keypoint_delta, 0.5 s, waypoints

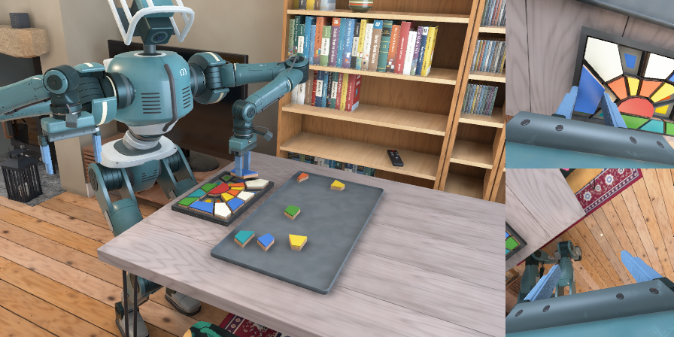R -438 413 982, 0 100 0, -74 0 -67, 110. L -21 569 1323, 0 100 -1, -47 -1 -88, 43. Base. Camera 621, 1 39 92, 100 -2 0

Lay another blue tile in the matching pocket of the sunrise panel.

R500500500 L499522500507499508499499494 B500500500
